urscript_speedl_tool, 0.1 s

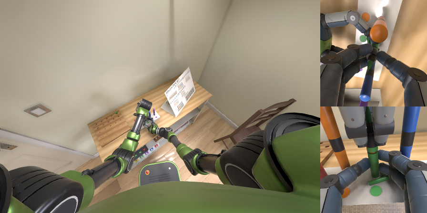R -126 875 425, -59 11 80, 81 0 59, 7, tips 0 -12 144, 12 12 146, -12 13 146. L -130 828 431, 7 99 -8, -65 10 75, 6, tips 0 13 145, 12 -11 146, -12 -10 147. Base. Camera 939, 0 84 54, 100 0 0

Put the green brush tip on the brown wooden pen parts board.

speedl(in_tool([0.000, 0.000, 0.000, 0.00, 0.00, 0.00]), a=5) # right
rq_move(255) # right
set_thumb([0.000, 0.000, 0.000]) # right
set_index([0.000, 0.000, 0.000]) # right
set_middle([0.000, 0.000, 0.000]) # right
speedl(in_tool([0.002, -0.004, 0.000, -0.03, -0.24, -1.79]), a=5) # left
rq_move(255) # left
set_thumb([0.000, -0.011, -0.003]) # left
set_index([0.000, 0.009, -0.006]) # left
set_middle([0.000, 0.012, -0.002]) # left
set_base([0.000, 0.000, 0.00])
